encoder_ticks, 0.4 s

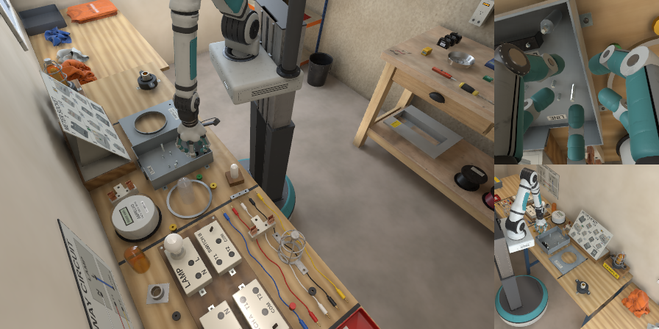R joints -39 32 135 -13 15 16, 337 206 1014, 2 -6 -100, 81 59 -2, 48, tips 0 -32 146, 30 -10 146, 19 26 146, -19 26 146, -31 -10 146. Torso joints 904. Base. Camera 414 1011 1889, -22 -58 -78, -94 35 0
1604,2409,3587,1894,2215,2233,48,0,-32,146,30,-10,146,19,26,146,-19,26,146,-31,-10,146,904,0,0,2048

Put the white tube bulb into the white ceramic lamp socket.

1406,2397,3603,2022,2197,1921,48,0,-32,146,31,-10,146,19,26,146,-19,26,147,-31,-10,147,904,0,0,2048
